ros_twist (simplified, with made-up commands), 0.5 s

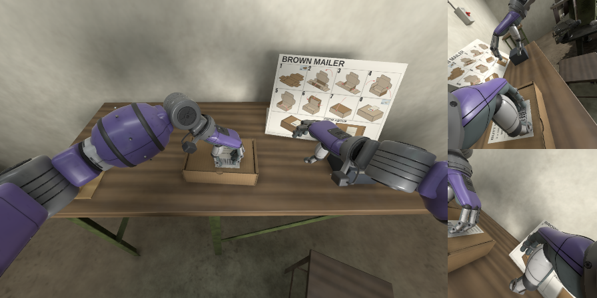R 507 -227 939, 41 12 -91, 87 25 42, 62, tips 15 8 124, 21 85 125, 4 85 125, -12 86 122. L 496 -11 882, -1 0 -100, -25 97 1, 30, tips 15 -23 124, 21 -69 125, 4 -68 125, -13 -70 122. Base. Head 0 48. Camera 166 0 1307, 67 0 -74, 0 -100 0

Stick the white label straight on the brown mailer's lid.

right_twist: {linear: {x: -0.001, y: -0.001, z: 0.001}, angular: {x: 0.00, y: 0.00, z: 0.00}}
right_gripper: {position: 0.062}
right_thumb: {thumb_x: 0.000, thumb_y: 0.000, thumb_z: 0.000}
right_index: {index_x: 0.000, index_y: 0.000, index_z: 0.000}
right_middle: {middle_x: 0.000, middle_y: 0.000, middle_z: 0.000}
right_ring: {ring_x: 0.000, ring_y: 0.000, ring_z: 0.000}
left_twist: {linear: {x: -0.001, y: 0.040, z: 0.064}, angular: {x: -0.02, y: -0.02, z: 0.09}}
left_gripper: {position: 0.046}
left_thumb: {thumb_x: 0.000, thumb_y: 0.016, thumb_z: 0.000}
left_index: {index_x: 0.000, index_y: -0.016, index_z: -0.001}
left_middle: {middle_x: 0.000, middle_y: -0.021, middle_z: -0.001}
left_ring: {ring_x: 0.000, ring_y: -0.018, ring_z: 0.000}
cmd_vel: {linear: {x: 0.000, y: 0.000}, angular: {z: 0.000}}
head: {pan: 0.00, tilt: 0.00}
